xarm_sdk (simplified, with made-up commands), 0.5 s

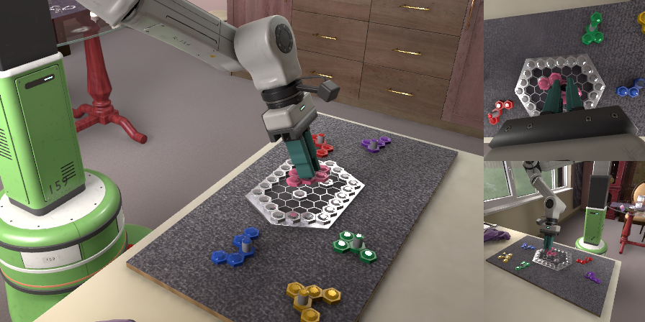R 783 -57 81, 39 3 -92, 7 -100 0, 13. Base. Camera 1069 -722 524, -46 72 -52, 84 54 0
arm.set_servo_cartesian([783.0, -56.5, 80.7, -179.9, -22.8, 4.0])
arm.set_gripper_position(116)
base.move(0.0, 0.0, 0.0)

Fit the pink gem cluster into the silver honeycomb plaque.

arm.set_servo_cartesian([803.3, -28.4, 79.4, -180.0, -22.8, 25.3])
arm.set_gripper_position(2)
